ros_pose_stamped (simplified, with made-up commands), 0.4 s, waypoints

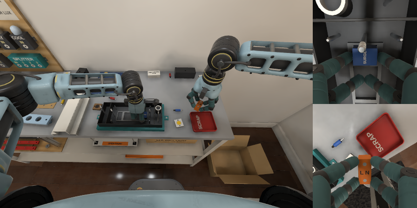R 416 -171 952, 0 0 -100, -58 -82 0, 15, tips 19 -16 130, 19 15 130, -19 15 130, -19 -16 130. L 436 79 832, 4 -1 -100, -100 4 -4, 32, tips 18 24 131, 19 -24 131, -19 -8 127, -19 7 127. Base. Head 0 55. Camera 126 0 1368, 57 0 -82, 0 -100 0
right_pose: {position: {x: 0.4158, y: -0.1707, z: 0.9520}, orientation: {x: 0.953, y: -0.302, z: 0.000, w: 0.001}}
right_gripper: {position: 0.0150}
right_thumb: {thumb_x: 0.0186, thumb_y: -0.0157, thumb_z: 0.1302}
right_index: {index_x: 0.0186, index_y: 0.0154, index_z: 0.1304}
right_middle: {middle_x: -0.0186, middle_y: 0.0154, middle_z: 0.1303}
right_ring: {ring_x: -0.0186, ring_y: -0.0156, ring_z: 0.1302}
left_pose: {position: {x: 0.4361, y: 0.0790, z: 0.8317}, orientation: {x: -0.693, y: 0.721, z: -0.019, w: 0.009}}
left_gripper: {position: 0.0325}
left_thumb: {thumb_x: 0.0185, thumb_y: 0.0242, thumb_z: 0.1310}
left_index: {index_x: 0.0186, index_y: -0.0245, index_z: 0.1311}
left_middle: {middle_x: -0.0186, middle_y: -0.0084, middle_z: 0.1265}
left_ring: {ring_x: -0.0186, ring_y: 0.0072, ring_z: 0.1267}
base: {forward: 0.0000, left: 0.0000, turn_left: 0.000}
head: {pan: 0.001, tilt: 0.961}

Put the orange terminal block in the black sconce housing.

right_pose: {position: {x: 0.4158, y: -0.1704, z: 0.9520}, orientation: {x: 0.953, y: -0.302, z: 0.000, w: 0.002}}
right_gripper: {position: 0.0005}
right_thumb: {thumb_x: 0.0186, thumb_y: -0.0084, thumb_z: 0.1274}
right_index: {index_x: 0.0186, index_y: 0.0021, index_z: 0.1253}
right_middle: {middle_x: -0.0186, middle_y: 0.0018, middle_z: 0.1245}
right_ring: {ring_x: -0.0186, ring_y: -0.0019, ring_z: 0.1245}
left_pose: {position: {x: 0.4358, y: 0.1701, z: 0.9508}, orientation: {x: -0.802, y: 0.597, z: -0.016, w: 0.012}}
left_gripper: {position: 0.0429}
left_thumb: {thumb_x: 0.0185, thumb_y: 0.0291, thumb_z: 0.1310}
left_index: {index_x: 0.0186, index_y: -0.0291, index_z: 0.1311}
left_middle: {middle_x: -0.0186, middle_y: -0.0290, middle_z: 0.1310}
left_ring: {ring_x: -0.0186, ring_y: 0.0280, ring_z: 0.1310}
